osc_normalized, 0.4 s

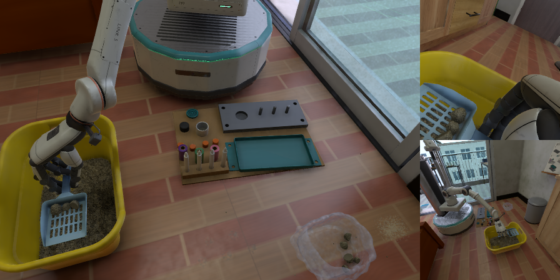R 844 -296 177, 23 2 -97, 39 -92 8, 16, tips 20 46 177, 31 83 180, 6 83 180, -15 59 157, -32 63 143. Base. Camera 1213 119 895, -62 -2 -78, -9 100 4

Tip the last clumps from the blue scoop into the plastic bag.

[-0.100, 0.192, 0.388, 0.018, -0.064, 0.052, 0.98, 0.000, 0.000, 0.000, 0.000, 0.000, 0.000, 0.000, 0.000, 0.000, 0.000, 0.000, 0.000, 0.000, 0.000, 0.000, 0.000, 0.000, 0.000]
